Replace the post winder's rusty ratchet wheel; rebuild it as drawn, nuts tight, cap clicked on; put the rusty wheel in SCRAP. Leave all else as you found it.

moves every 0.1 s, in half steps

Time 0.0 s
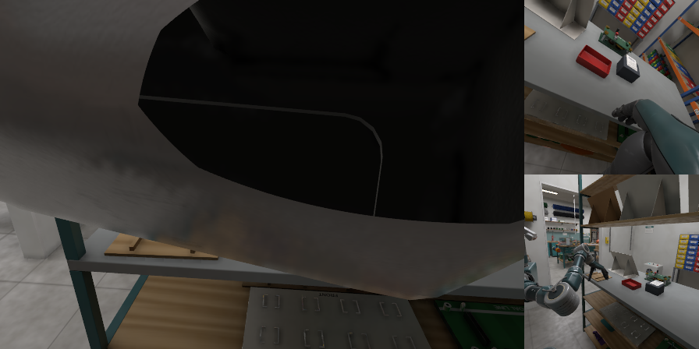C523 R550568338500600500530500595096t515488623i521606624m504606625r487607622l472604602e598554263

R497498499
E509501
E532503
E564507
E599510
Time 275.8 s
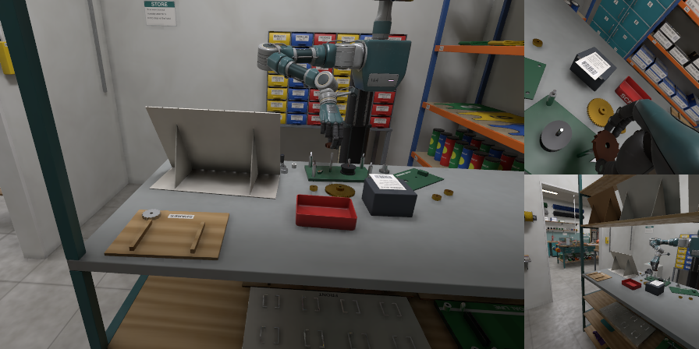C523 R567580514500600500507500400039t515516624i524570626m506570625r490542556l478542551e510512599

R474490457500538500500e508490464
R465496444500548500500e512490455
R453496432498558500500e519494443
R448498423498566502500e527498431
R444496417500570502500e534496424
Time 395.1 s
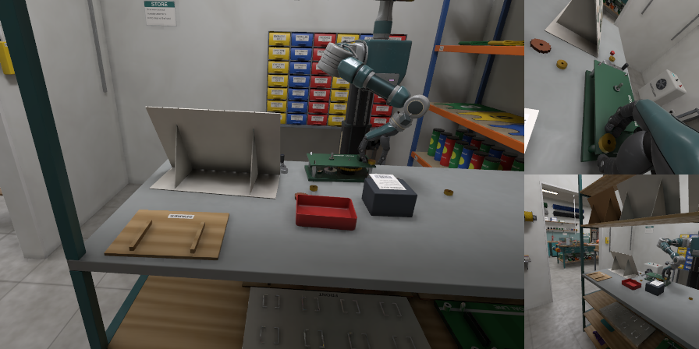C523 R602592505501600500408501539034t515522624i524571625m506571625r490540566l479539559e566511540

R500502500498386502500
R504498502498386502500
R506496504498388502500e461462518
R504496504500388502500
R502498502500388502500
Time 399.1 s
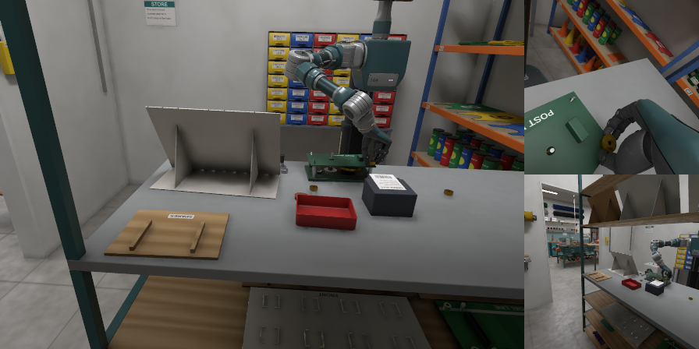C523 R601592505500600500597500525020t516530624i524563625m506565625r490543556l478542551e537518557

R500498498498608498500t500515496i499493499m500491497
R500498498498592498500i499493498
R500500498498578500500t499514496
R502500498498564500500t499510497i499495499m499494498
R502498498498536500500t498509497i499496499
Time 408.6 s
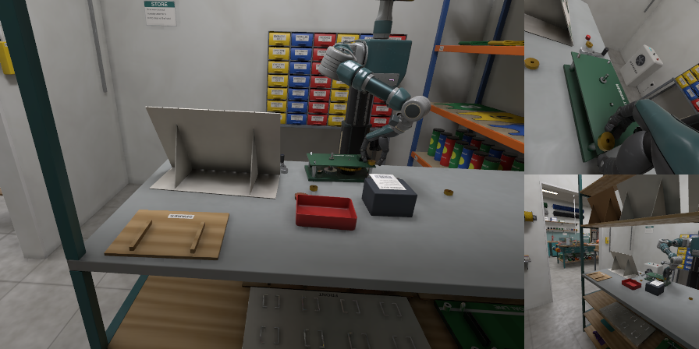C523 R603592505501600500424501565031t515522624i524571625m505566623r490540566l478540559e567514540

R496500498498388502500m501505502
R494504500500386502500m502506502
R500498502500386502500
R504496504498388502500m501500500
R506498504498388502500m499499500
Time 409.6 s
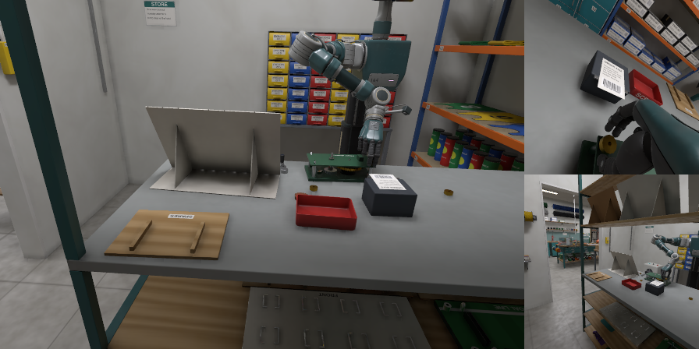C523 R602592505500600501477501403034t515522624i524571625m506571625r490540566l479540559e541503554

R500500502498390500500t500501500m500498500e420520570
R500498502498394500500t500505500i500496500m500495500
R500498500498400500500m500495500
R500498498498420498500t500505500m500495500
R500496496498458498500t500504500i500496500
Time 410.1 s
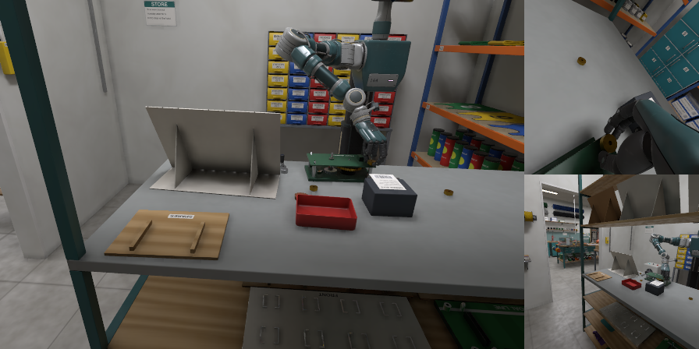C523 R601592505500600499557500418025t516527625i524568625m506566626r490540566l479540559e530500565

R502496498500502498500t499500500
R502500502502548500500t500506499i500499500m500497499
R500500502500582500500t502524492i499492497m500490495r500500497l500500498e498548494
R500498500498602498500t504537485i498485495m499483492
R502498498498612498500t503531487i498487496m499483492r500500497l501500497e549528450
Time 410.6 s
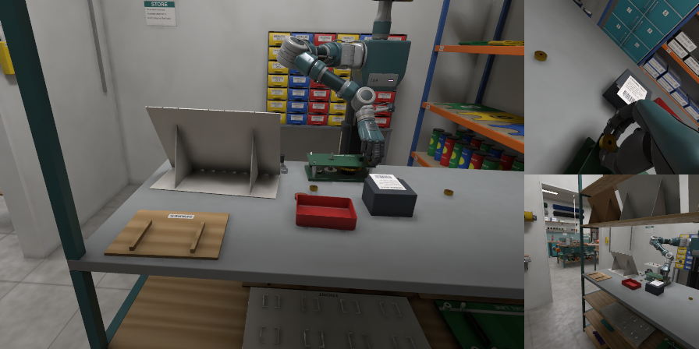C523 R601592505501600500503500400018t516530624i524563624m506564625r490540564l479540557e531506563

R502496498500616500500t502529489r500500497
R502496498500618500500t502525491i498490497m500486495r500500497l501501498
R500498498500618500500t501521493i499493498m500489496r500500497l500500498
R500498500500618500500t501516495i499496499m500491497r500500497l500500498
R500498500502618502500t501512497i500499500m500494498l500500498
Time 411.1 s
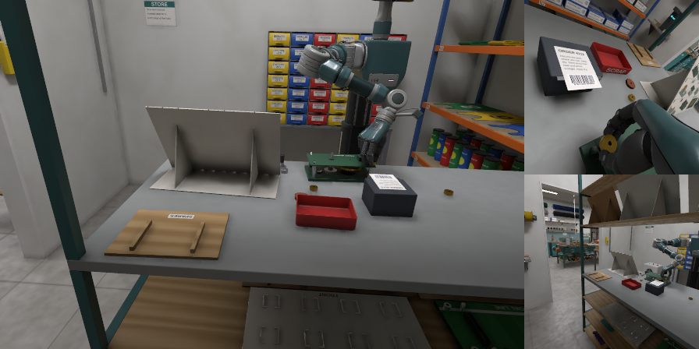C523 R601592505501600499415500447019t515529624i523563625m506564625r490540560l479540554e549514548

R500498502502616500500t501509498i500500499m501495498r500501497l500501498e572520464
R500498502502616500500t501507498i500501500m501496498l500501498e572484466
R502498502502616500500t501505499i500501500m500497499e566472471
R502498502502618500500t501507498m500495498r500502500e555480479
R502498502500618498500t501511497i500497499m499492497e535500488
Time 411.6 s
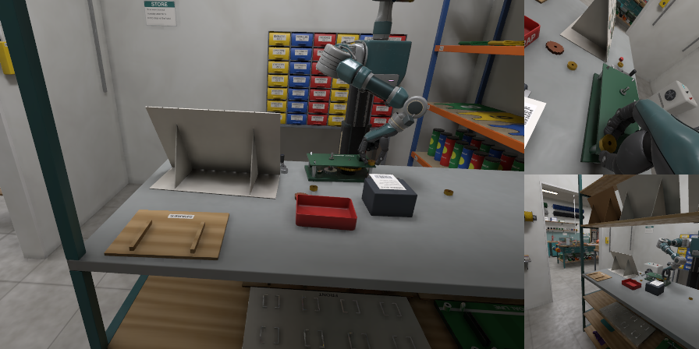C523 R601592505500600499412500547021t515528624i523565625m507565625r490541558l478541552e565512541

R502498502500616498500t502516496i499495499m499490497r500502499
R500498502500616498500t502517495i499494499m499489496l500501500
R504500506502618498500m498490496l500501499
R506504508500618498500t505513496i500499499m498490495
R504500504498618496500t501510498i500500499m500492497r499500499e453516518
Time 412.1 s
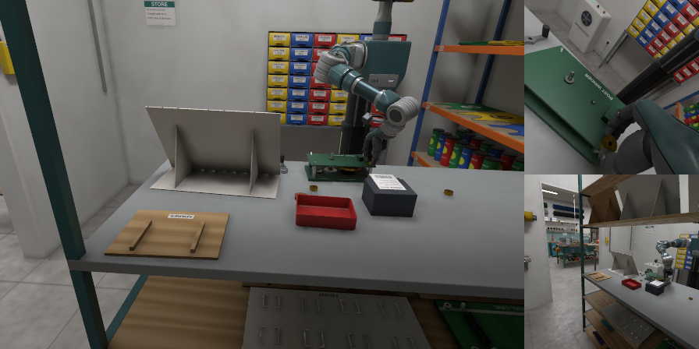C523 R601592505499600500495500600019t517530624i523563624m506565626r490543557l478542551e563518542

R504500502498616496500t499508498i500501500m500493497
R504500502498616498500t498510497i500498500m500490496
R504502500500616498500t498513496i500496499m499488495
R502500500500616498500
R502500500498616498500i499496499
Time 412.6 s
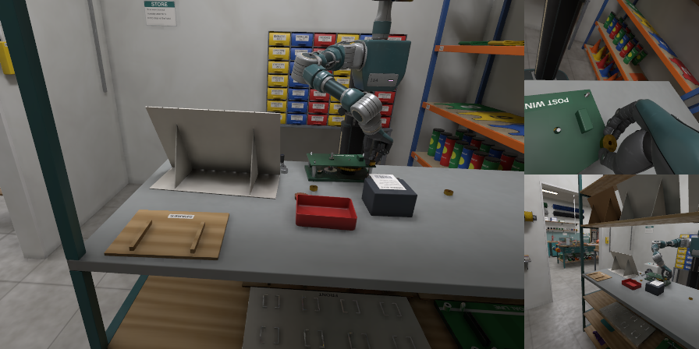C523 R601592505500600500584500554019t517531624i524563624m506565626r490543556l478542551e544519552

R502500498498616498500t497513496
R502500498498614498500
R502498498498600498500
R500498496496584500500
R500500496496572500500
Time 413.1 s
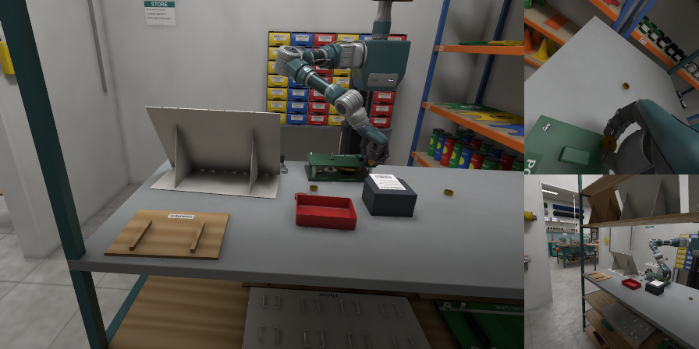C523 R602592505500600500595500468019t517530624i523563624m506565625r490543556l478542551e528515566

R500498496496550498500
R500498496498524500500
Rt496514496
hold
Rt496512496i500498499m500490496
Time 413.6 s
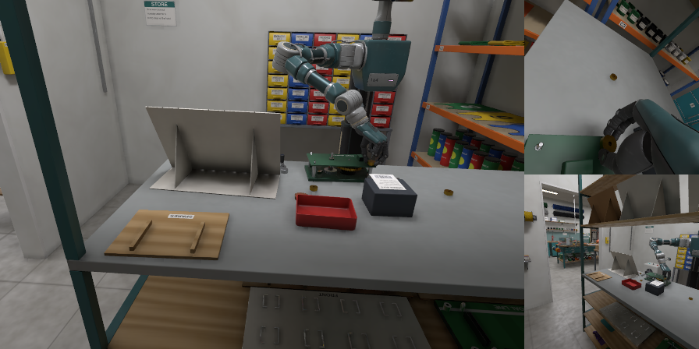C523 R602592505501600501588500452019t517530624i523563624m506564625r490543556l478542551e526511568

R498500496498486502500t498505499i500499500m500496499
R498500496498472502500t501500500i500501500m499500500
R498502496498446502500t500499500m500501500
R498502498498420502500t499499500i500502500m500502500
R500502500498400502500t498498500i500502500m500503500
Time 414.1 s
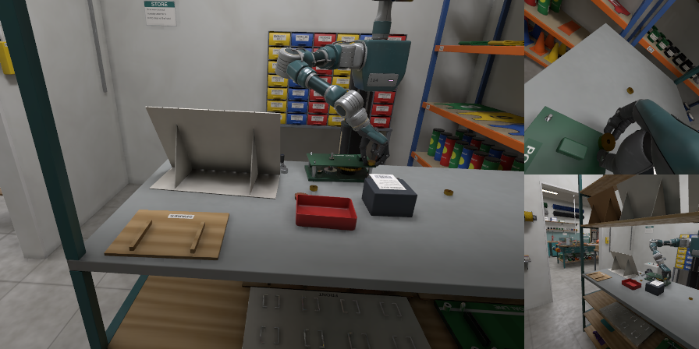C523 R601592504500600500600500494024t518528624i524567625m506566626r490543556l478542551e529516565

R502500504500390502500t499497500i500502500m500504500
R504498504500388502500t499495500i500504500m500505500r500499502l500498504
R504498504500386502500t498496500i500505500r500498506l500499503
R504498504500386502500i500503501r500499504l501498506
R502498502500386502500l501500503
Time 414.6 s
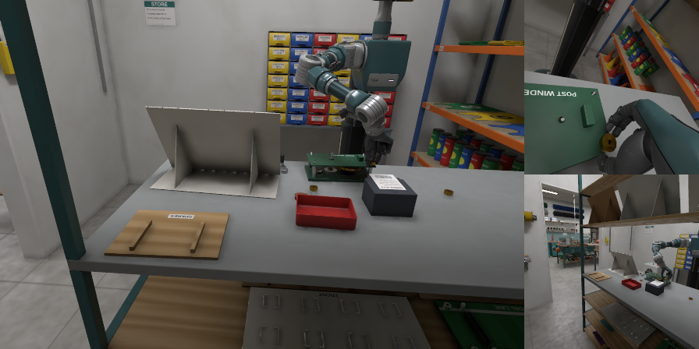C523 R601593505502600499558500581034t516523624i524572625m506571626r490541561l478540556e547521550

R502498502500386504500i500499500r500500502l500500503
R502498502500386506500l500500502
R500498502500386506500r500500502
R500498502500386504500r500500502
R502496502500386504500r500500502l501500501e539470484
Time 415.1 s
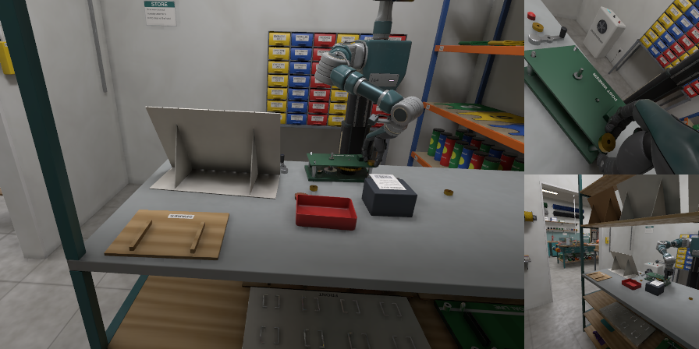C523 R602592505501600500461501592033t515523624i524571625m506571626r490541564l478540558e564519541

R498500502498386504500r500500502
R500498500498386502500e510462495
R496500500498388504500m501503500r500499501l500499501
R492502498498388504500m501507501r500499501
R496502500500386502500m502506501
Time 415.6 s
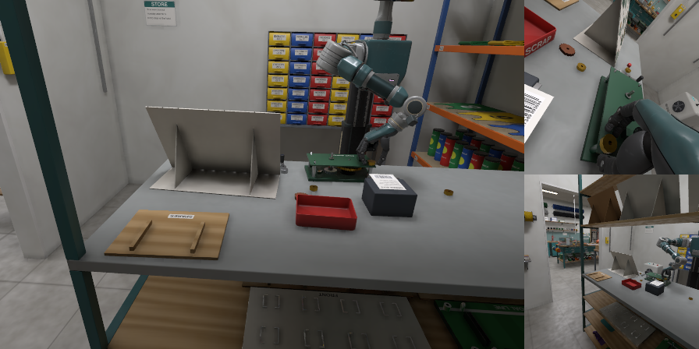C523 R601593504500600499401501516034t515523624i524572625m506572625r490540566l478539560e565510541

R502496502500386502500m501501500
R506496504498388502500
R506498502498388500500
R502500502500388500500m500499500e432482537
R500498502500388502500e417492548
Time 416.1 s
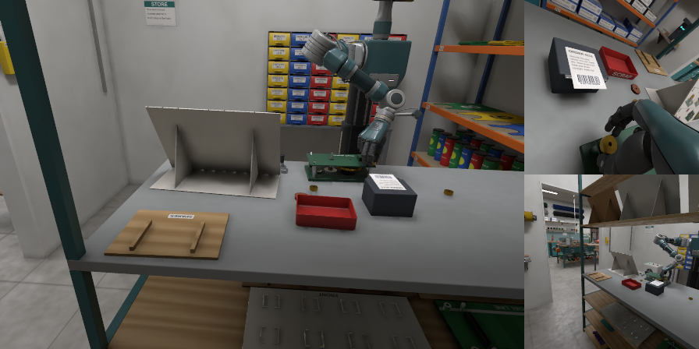C523 R601593504500600500435500424034t515523624i524572625m507572625r490540566l478539560e552502547

R500498504498388502500e411508557
R502498504498388500500e402524571
R500500502500388500500e414520572
R498500500500390500500t500505500i500496500m500495500
R500498500500396500500
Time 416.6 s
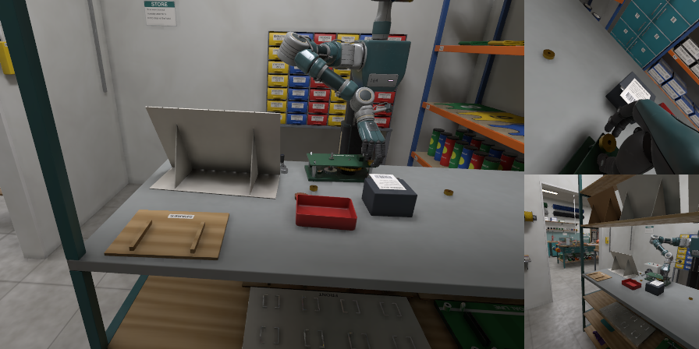C523 R601593505499600500530501405030t515525624i524570625m507569625r490540566l478539560e532503562

R504498500498410498500t500505500i500496500m500495500e499448510
R502496496498448496500t500504500i500496500m500496500
R500496496498492498500t500505499i500498500m500497499
R500500502500542500500t502524492i498490497m499490496r500501498l501501498
R500500502500582498500t504539482i498483494m499484492r500500497e482574507
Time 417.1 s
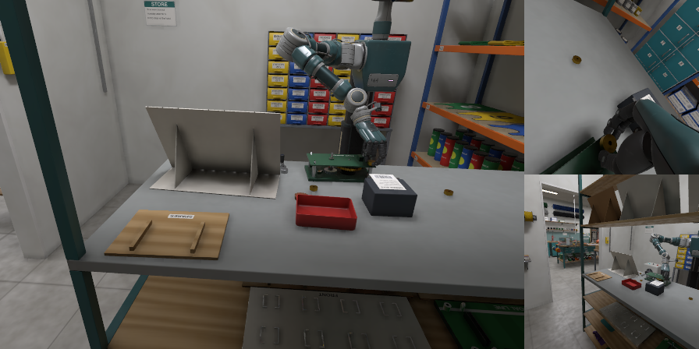C523 R601593505500600500542500409020t516529624i523564625m506564625r490541565l479539559e530500564

R500498498500604498500t504535485i498486495l501501497
R500496496500610500500t503532487i498486495m499483493r500500497
R502496496500610500500t502529489i498487496m499484494r500500497l501500498
R500496498500610500500t501525491i498490497m499488496l500500498
R500496500500610500500t501520493i499494498m500492496r500500497l500500498
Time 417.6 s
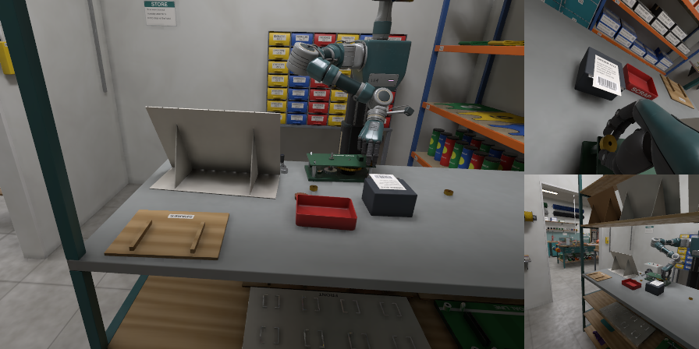C523 R602593505501600500448500414018t516529624i523562624m506563625r490540561l479540555e539512555

R500498500500608502500t500515496i499497499m500494498l500500498e579512446
R500498502500608502500t500511497i500499499m500496498r500501497l500501498
R500498502502610500500t500508498i500499500m500497499l500501498
R500498502502610498500t501507498i500501500m500497499r500501498l500501498e566504467
R500498504502608500500t501508498i500499500m500495498r500501499e566474469
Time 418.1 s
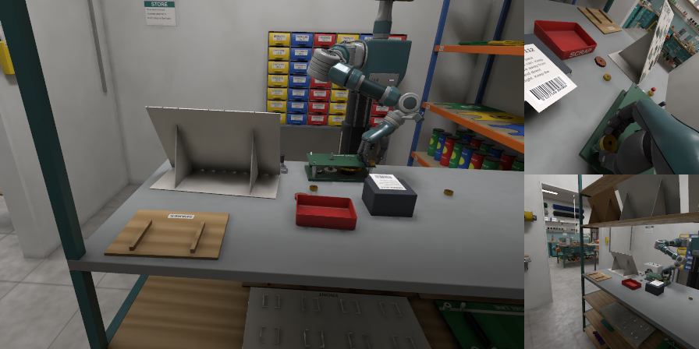C523 R601593504501600499400501495021t515528624i524564625m506565625r490541557l478541552e557516544

R500498502502608500500t502513496i499496499m499493497l500501499
R502498502500608500500t502516496i499495499m499491497r500502499e543494484
R500498502500608500500t502517495i499494498e535492488
R502496502500608500500t502519494i499494498m500490496e522494493
R502498504500608498500t502515496i499495499m500493497
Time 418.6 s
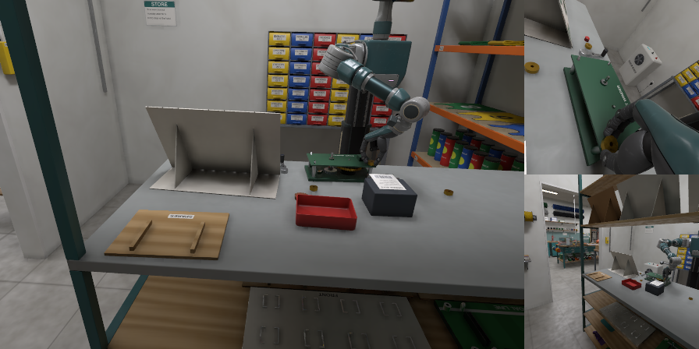C523 R601592504499600499440500580018t513530624i523561624m509566626r490543556l478542551e567513540

R506500508500608496500t504514496i500498499
R508504508498610496500t506513497i500499500
R504502504498610498500t502511497i500499500m498490496
R504502502498610498500t500511497i499497500m499490496
R504502502498608498500t499511497
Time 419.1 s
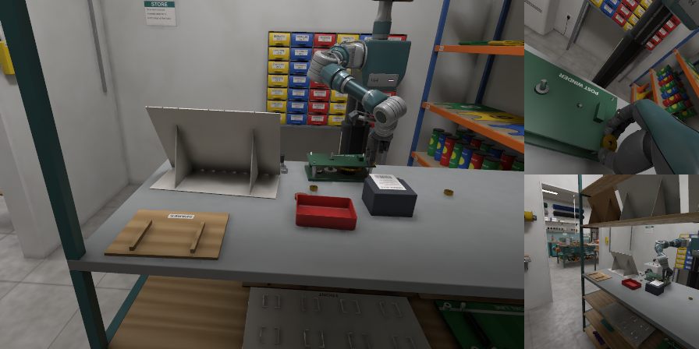C523 R601592505500600500533501595019t517531624i524563625m506566625r490543556l478542551e558518544

R504500502498608498500t499510497i499497499
R504500500498608498500t499509497m499492497
R504500498498608498500t501509498i500499499m499493497
R504500496498610498500t503509498m499491497
R502500498498610498500t505514496i499494498m500490496
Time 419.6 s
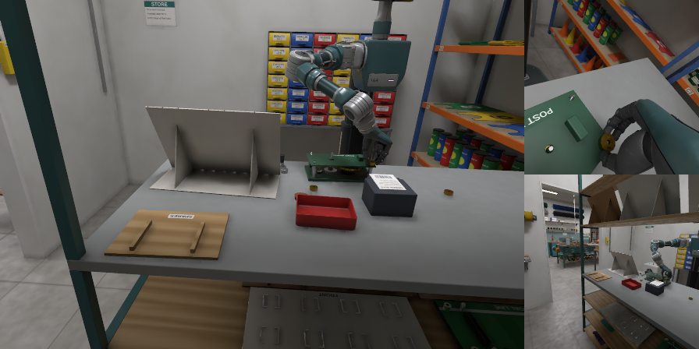C523 R602592504499600500597500526020t513529624i524565625m506563624r490543556l478542551e538518556

R500500504498602498500t506517495i498492498m500490496
R502498506498564498500i498490497m500493497
R504500508498524498500t508516495i498489497
R504500506t509515496i498490497
hold
Rt510517495i498490497
Rt511529489i498484495m499489495
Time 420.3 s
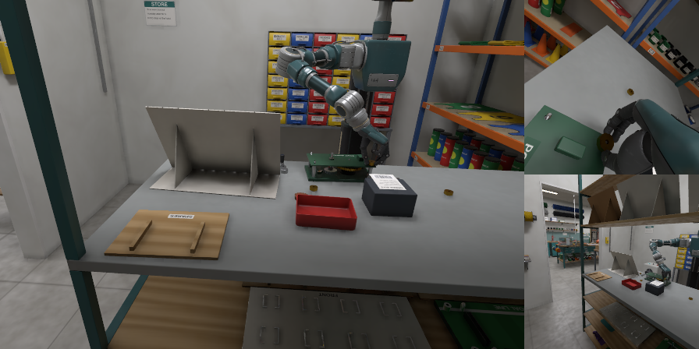C523 R601592504501600500599499487017t512530624i524565625m506561624r490543556l478542551e529515565

R502500506500504500500t512533486i497482494m499486494
R502500506500528502500t512533485i497481493
R502500506500556502500t512532486i497482493m499488494e487460511
R502500508498556500500t512527490i497484495m500490496
R504498508498532500500t513523492i497487496m500491496
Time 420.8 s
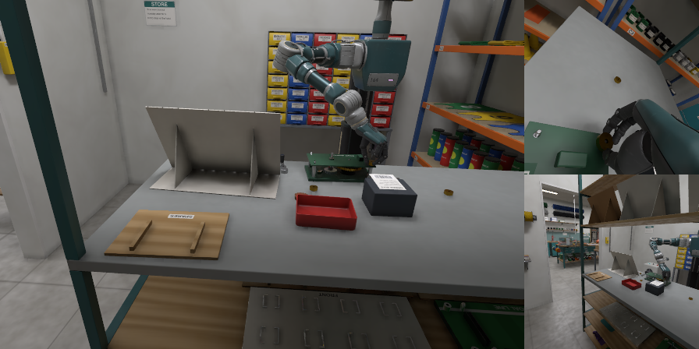C523 R601592504501600499591499458013t510533623i525564625m505557623r490543556l478542551e527509567

Rt508512497i498493498m500497499
R506500508t501500500i500498499m500501500
Rt501499500i500500499m500502501
Rt502498500i500501500m500503500
Rt502498500i500502500m500503500
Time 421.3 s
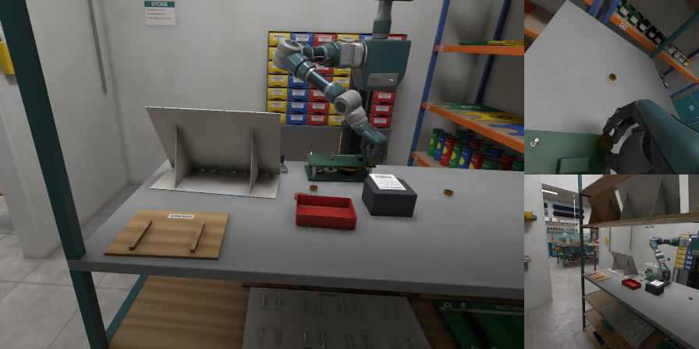C523 R601592504501600499589499454017t509530624i525566625m505559623r490543556l478542551e527508567

Rt502498500i500502500m500504500
Rt503492500i500507500m500510501r500499502l500499501
Rt504491500i499506500m501512501r500500504l501498505
Rt504492500i499503500m501509501r500499504l500499503
Rt502498500m501503501r500497504l501499505
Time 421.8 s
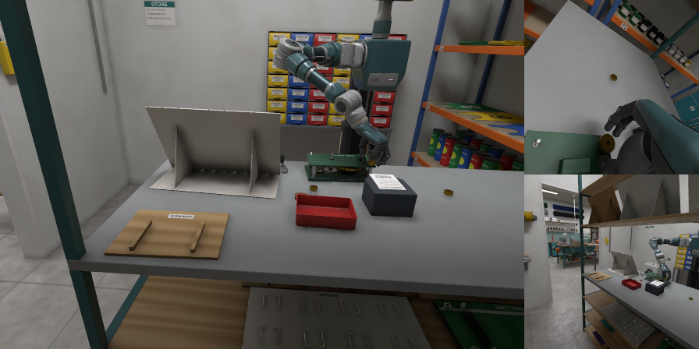C523 R601592505500600499589499454037t514521624i524572625m506572624r490543560l478540555e527508567

Rt501501501r500497504l501499504
Rr500498504
Rr500500502l500500502
Rr500500502l500500501
hold
R502494502r500500502
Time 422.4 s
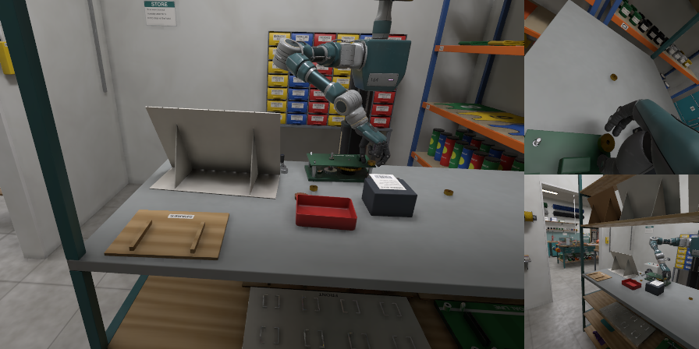C523 R601592504500600499589499455035t515522625i524572625m506572625r490540565l479539559e527508567

R502484502r500501501
R498468504500494500500
R490454507500484500500
R473456513500466502500
R455474518500438502500
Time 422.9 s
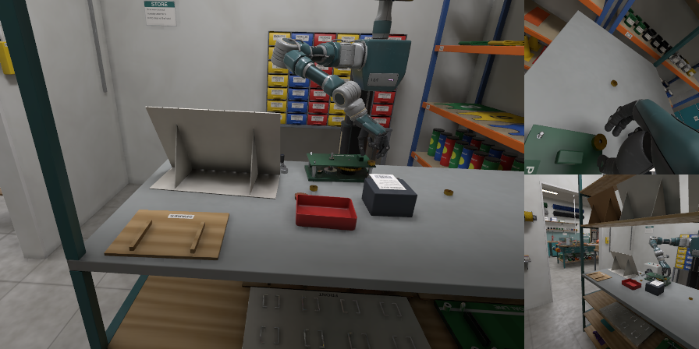C523 R598584505500600499594500466035t515522625i524572625m506572625r490540566l479539559e525508570

R441492521502418502500
R433500523502404500500
R429500524502396500500
R427500526502392502500
R425500526500392502500
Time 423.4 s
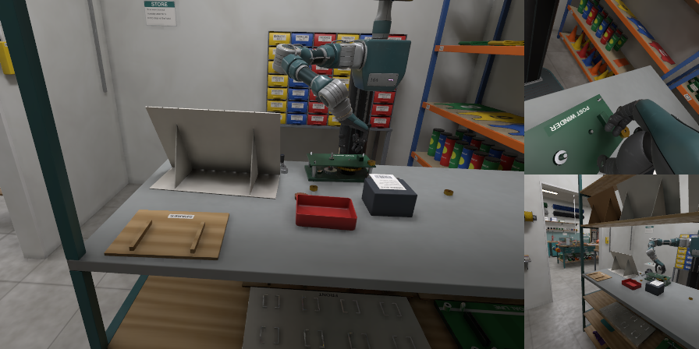C523 R580583511501600499588500548035t515522625i524572625m506572625r490540566l479539559e527513567

R422500528502392502500
R420500528502392504500
R421500526500392504500
R423500526500392504500e504484492
R423500526500392506500
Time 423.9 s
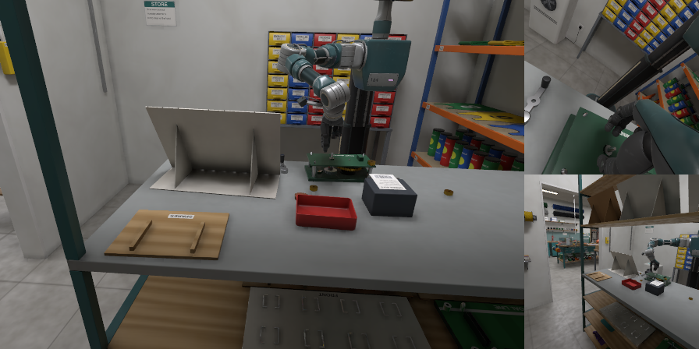C523 R560584517502600499510501599035t515522625i524572625m506572625r490540566l479539559e530511563

R421498526500390506500
R421500526500390504500
R421500526500392504500
R421500526500392504500
R423498526500392504500
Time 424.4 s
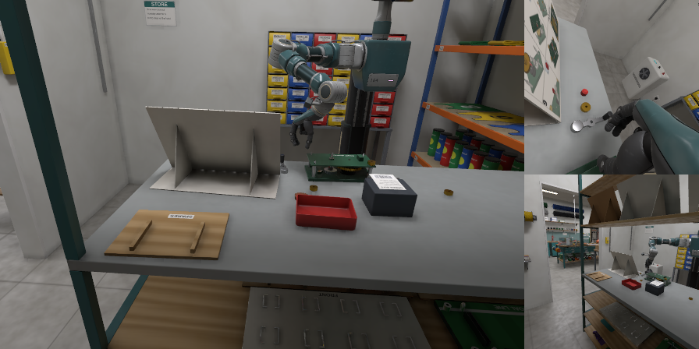C523 R539584523502600500424502565035t515522625i524572625m506572625r490540566l479539559e521508575

R423500526498392504500
R423500526498392504500
R429506524498390504500
R439516521498390504500
R455536516498392502500
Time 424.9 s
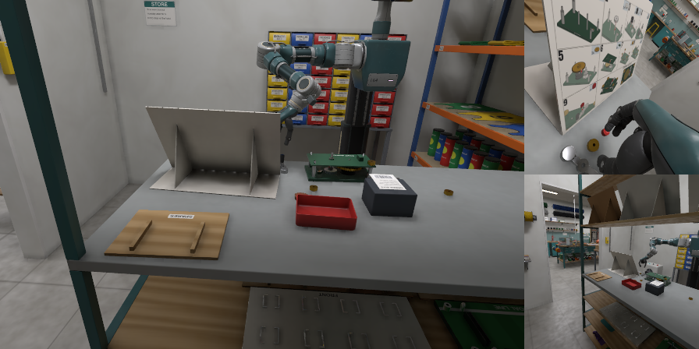C523 R519585529501600500404501474035t515522625i524572625m506572625r490540566l479539559e509511607

R469556510498394502500
R486568505496402502500
R496566504496416502500
R502550502496440502500
R504532502498462500500
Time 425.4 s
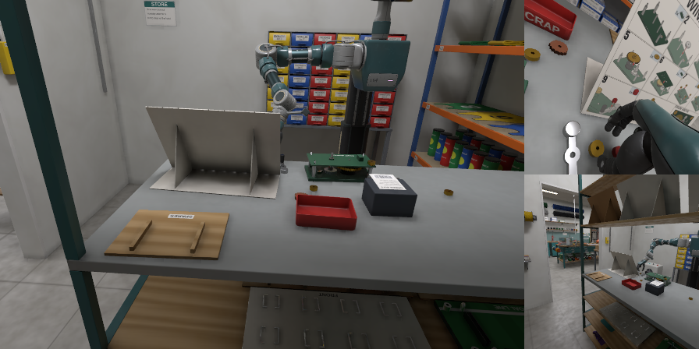C523 R515601530500600500450500414035t515522625i524572625m506572625r490540566l479539559e507513623

R504516502498482500500
R502504502498494500500
hold
hold
R504504500
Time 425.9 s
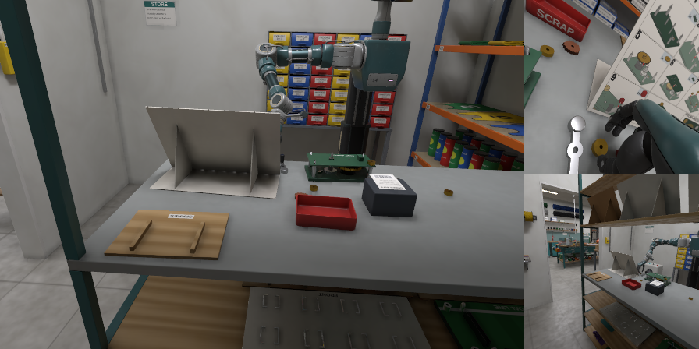C523 R515603530500600499457499410035t515522625i524572625m506572625r490540566l479539559e508513624

R504512500
R502520500
R502524502t500504500i500498500m500498500
R502522502t500506500i500496500m500495500
R502516502i500496500
